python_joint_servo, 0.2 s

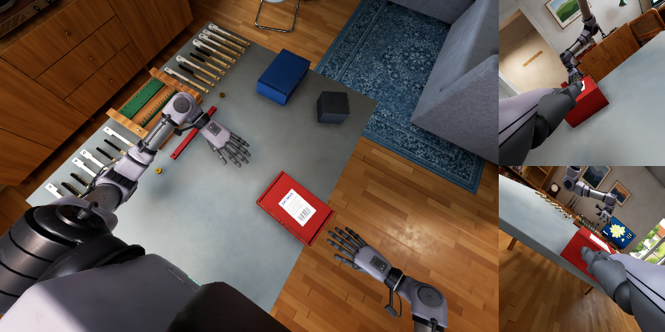R joints -16 47 105 100 -70 -83, 320 -314 772, 5 31 -95, 15 94 31, 30, tips 56 104 74, 30 143 97, 5 154 102, -20 145 97, -44 122 86. L joints 3 35 110 93 -95 -70, 379 250 861, -3 -31 -95, 8 95 -31, 29, tips 55 -104 74, 30 -142 99, 5 -153 102, -20 -145 97, -44 -122 85. Torso joints 598. Base. Camera 204 28 1523, 26 17 -95, 55 -84 0
right.servo_j([-0.282, 0.821, 1.834, 1.742, -1.226, -1.445])
right.gripper.move(0.030)
right.move_thumb(0.056, 0.104, 0.074)
right.move_index(0.030, 0.143, 0.097)
right.move_middle(0.005, 0.154, 0.102)
right.move_ring(-0.020, 0.145, 0.097)
right.move_little(-0.044, 0.122, 0.086)
left.servo_j([0.060, 0.616, 1.915, 1.618, -1.665, -1.219])
left.gripper.move(0.029)
left.move_thumb(0.055, -0.104, 0.074)
left.move_index(0.030, -0.142, 0.099)
left.move_middle(0.005, -0.153, 0.102)
left.move_ring(-0.020, -0.145, 0.097)
left.move_little(-0.044, -0.122, 0.085)
torso.move(0.598)
base.move(0.000, 0.000, 0.000)

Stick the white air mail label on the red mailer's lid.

right.servo_j([-0.283, 0.821, 1.835, 1.740, -1.225, -1.444])
right.move_middle(0.005, 0.153, 0.103)
right.move_little(-0.045, 0.122, 0.085)
left.servo_j([0.060, 0.614, 1.915, 1.615, -1.666, -1.219])
left.move_index(0.030, -0.144, 0.096)
